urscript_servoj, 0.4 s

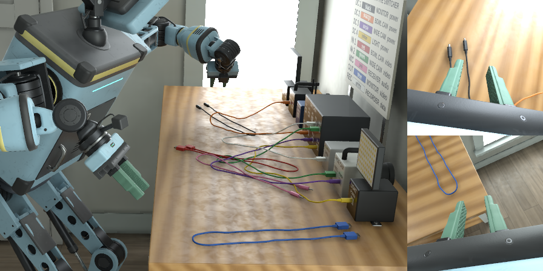R joints 131 96 -91 130 -104 57 28, 483 -414 153, 69 14 -71, 19 -98 0, 30. L joints 80 102 -54 117 -116 115 133, 280 645 119, -34 61 -72, 86 51 2, 38. Torso joints 347. Base. Camera 1004 -1454 679, -33 89 -33, 93 36 4
servoj([2.2859, 1.6769, -1.5823, 2.2605, -1.8156, 0.9866, 0.4809]) # right
rq_move(185) # right
servoj([1.4014, 1.7809, -0.9341, 2.0495, -2.0304, 2.0068, 2.3250]) # left
rq_move(168) # left
set_torso([0.347])
set_base([0.000, 0.000, 0.0000])

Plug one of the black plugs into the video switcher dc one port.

servoj([2.2857, 1.6768, -1.5824, 2.2600, -1.8152, 0.9857, 0.4801]) # right
servoj([1.1945, 1.7867, -0.8448, 2.0407, -1.8872, 2.0039, 2.6012]) # left
set_base([0.000, 0.000, -0.0002])
